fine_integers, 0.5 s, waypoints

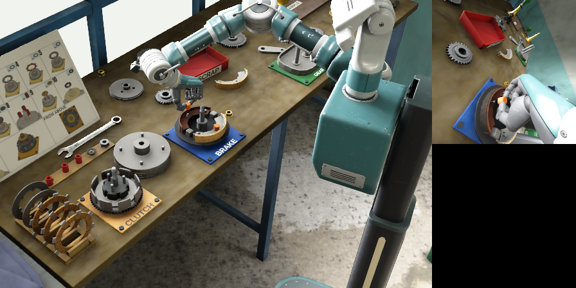R 545 -108 935, -25 4 -97, -18 -98 1, 3, tips 19 34 106, 18 60 109, 6 45 63, -10 42 56, -22 42 51. Base. Camera -75 1145 2044, 29 -69 -67, -91 -42 3
54473,-10753,93480,-30846,2820,4007,314,1931,3408,10584,1793,5989,10884,600,4454,6316,-1012,4230,5605,-2204,4215,5067,0,0,0

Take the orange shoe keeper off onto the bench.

53801,-11728,95496,-30847,2826,4017,0,1830,4807,9834,2194,4290,9733,600,4554,6216,-1017,4290,5550,-2132,4118,5130,-5,-20,-1
